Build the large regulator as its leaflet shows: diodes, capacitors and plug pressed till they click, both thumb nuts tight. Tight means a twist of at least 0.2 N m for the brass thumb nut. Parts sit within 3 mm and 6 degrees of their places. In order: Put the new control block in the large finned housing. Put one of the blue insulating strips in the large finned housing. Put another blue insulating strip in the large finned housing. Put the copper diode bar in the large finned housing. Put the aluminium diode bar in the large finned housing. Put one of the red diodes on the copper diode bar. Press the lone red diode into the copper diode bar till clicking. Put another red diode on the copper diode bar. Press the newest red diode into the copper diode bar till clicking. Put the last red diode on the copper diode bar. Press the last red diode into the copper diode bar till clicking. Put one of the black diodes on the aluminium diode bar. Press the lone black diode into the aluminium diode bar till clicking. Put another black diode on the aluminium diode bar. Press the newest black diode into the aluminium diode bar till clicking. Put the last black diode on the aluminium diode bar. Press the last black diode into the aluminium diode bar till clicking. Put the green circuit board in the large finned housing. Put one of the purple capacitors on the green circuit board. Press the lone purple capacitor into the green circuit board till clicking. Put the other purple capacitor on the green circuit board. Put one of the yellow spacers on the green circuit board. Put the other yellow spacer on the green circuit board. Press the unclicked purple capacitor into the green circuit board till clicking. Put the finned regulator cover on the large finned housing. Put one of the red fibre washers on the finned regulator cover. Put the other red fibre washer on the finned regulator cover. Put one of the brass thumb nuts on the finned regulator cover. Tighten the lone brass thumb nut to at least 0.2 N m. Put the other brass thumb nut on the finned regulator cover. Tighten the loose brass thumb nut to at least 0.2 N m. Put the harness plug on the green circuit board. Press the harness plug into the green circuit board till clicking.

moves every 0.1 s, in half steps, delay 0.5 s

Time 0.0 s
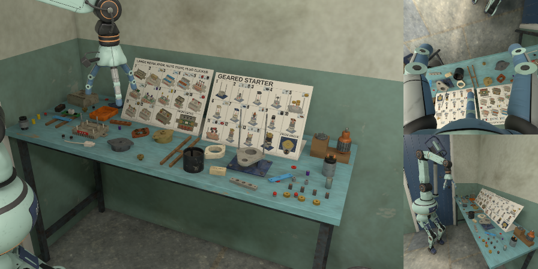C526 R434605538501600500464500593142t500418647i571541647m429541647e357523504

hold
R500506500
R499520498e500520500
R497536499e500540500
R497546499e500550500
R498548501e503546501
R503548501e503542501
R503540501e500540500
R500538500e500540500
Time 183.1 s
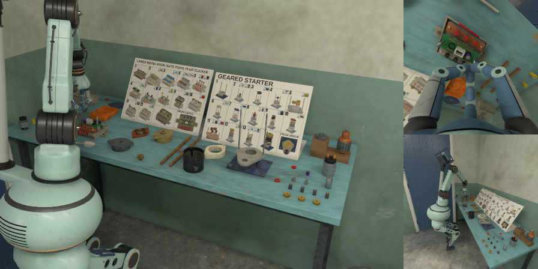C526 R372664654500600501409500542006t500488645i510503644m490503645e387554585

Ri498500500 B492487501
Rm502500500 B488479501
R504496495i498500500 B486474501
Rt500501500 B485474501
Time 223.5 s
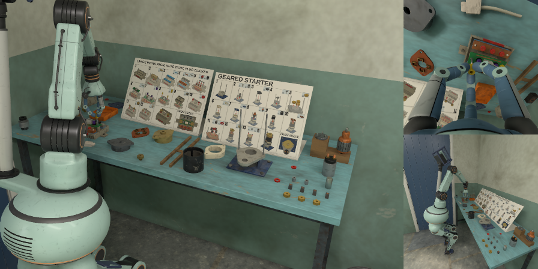C526 R390669645502600501422501563008t500490647i511506646m488507646e398556575

R500526500
R500526500
R500528500
R500526500t500505497i493497497m507495496
R500514500t500502499i498499499m502498499
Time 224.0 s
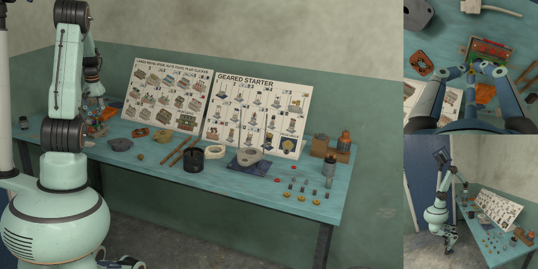C526 R390669646502600501422500563008t500490647i511506646m488507646e398556576

Rt500499500i501501500m499501500
Rt500497500i503502500m497502500
Rt500495500i504502500m496502500
Rt500491500i506504500m493503500
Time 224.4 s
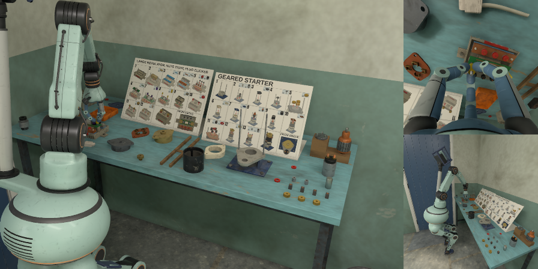C526 R390676646502600501422501563008t500490647i511506646m488507646e398558579

Rt500493500i504502500m497502500
Rm499500500
hold
hold
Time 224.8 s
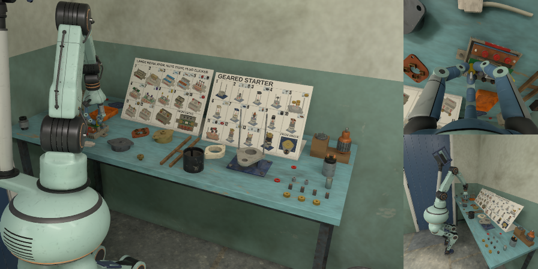C526 R390678645502600501422500563012t500488647i512507647m486508647e398558580

R500480500
R500462500
R496458500498504501500
R489462502495508503500t500505500i495498500m504498500
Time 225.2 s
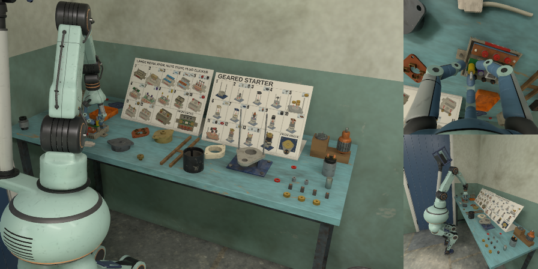C526 R390678646502600501422500563024t500480647i517510647m482511646e398558580

R478474507491516504500
R470484509486524504500t500505500i495498500m504498500
R478494507491518504500t500505500i495497500m504498500
Rt500505500i495497500m504498500
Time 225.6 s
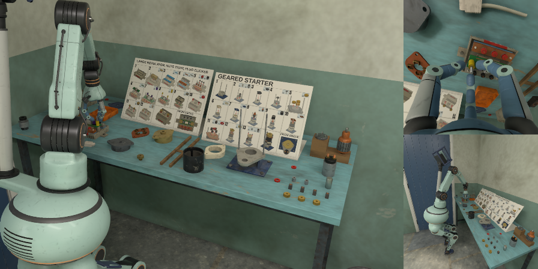C526 R390673646502600501422500563024t500480647i517510647m483510646e398557578

Rt500505500i495497500m504498500
Rt500505500i495497500m504497500
R500500500t500505500i495497500m504497500
Rt500505500i496497500m505497500
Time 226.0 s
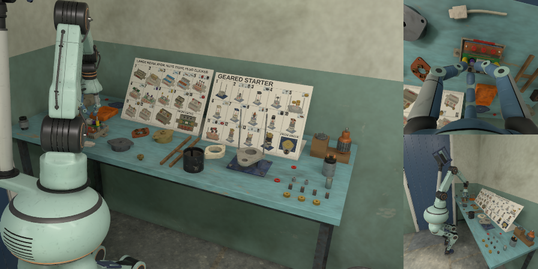C526 R385667647499600494431503573014t500485647i513508647m486508647e397557578

R500502500m505497500
R499512498t500504498i495497497m504498498
R500522496t500506497i492495495m506497496
R500528496i493495496
